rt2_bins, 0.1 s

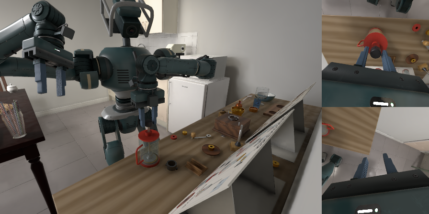R 366 -334 333, 44 -14 -89, 61 -68 41, 42. L 391 -65 180, -1 0 -100, -2 100 0, 37. Base. Camera 864 -291 446, -80 47 -37, 51 86 0

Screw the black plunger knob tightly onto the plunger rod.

0 128 128 128 128 128 128 157 128 128 128 129 129 169 169 128 128 128
